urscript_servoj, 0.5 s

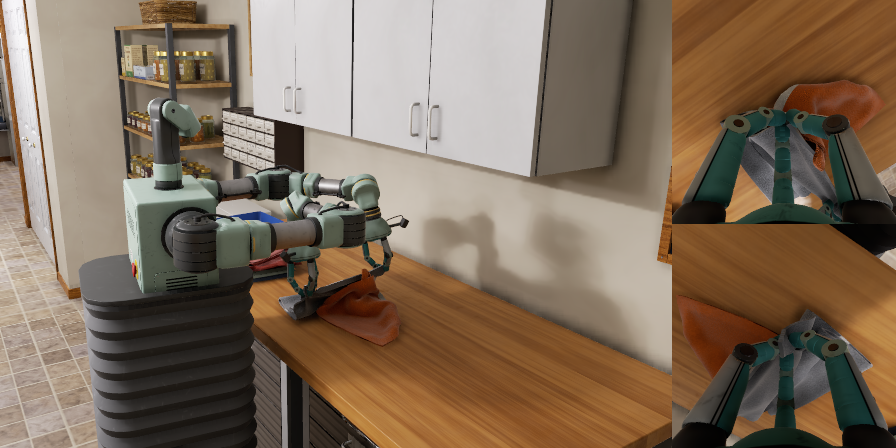R joints 88 -4 -93 97 -137 124 140, 398 65 94, 5 -22 -97, -13 97 -23, 7, tips 0 -3 147, 11 8 146, -14 12 146. L joints 89 22 -88 70 -117 89 -61, 645 85 124, 17 -22 -96, 9 -97 24, 0, tips 0 11 145, 7 -2 143, -3 -4 142. Torso joints 480. Base. Camera -187 -1480 765, 38 88 -28, 92 -40 1
servoj([1.5403, -0.0652, -1.6313, 1.6955, -2.3824, 2.1712, 2.4392]) # right
rq_move(242) # right
set_thumb([0.000, -0.003, 0.147]) # right
set_index([0.011, 0.008, 0.146]) # right
set_middle([-0.014, 0.012, 0.146]) # right
servoj([1.5499, 0.3772, -1.5328, 1.2252, -2.0467, 1.5569, -1.0675]) # left
rq_move(255) # left
set_thumb([0.000, 0.011, 0.145]) # left
set_index([0.007, -0.002, 0.143]) # left
set_middle([-0.003, -0.004, 0.142]) # left
set_torso([0.480])
set_base([0.000, 0.000, 0.0000])

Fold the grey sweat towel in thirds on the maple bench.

servoj([1.5380, 0.0132, -1.6439, 1.7867, -2.3974, 2.1635, 2.4586]) # right
rq_move(228) # right
set_thumb([0.000, 0.019, 0.132]) # right
set_index([-0.014, -0.008, 0.128]) # right
set_middle([0.011, -0.006, 0.128]) # right
servoj([1.5613, 0.2755, -1.5594, 1.1434, -2.0653, 1.5695, -1.0407]) # left
rq_move(242) # left
set_thumb([0.000, -0.006, 0.135]) # left
set_index([-0.012, 0.007, 0.129]) # left
set_middle([0.012, 0.007, 0.129]) # left
set_base([0.000, 0.000, -0.0002])
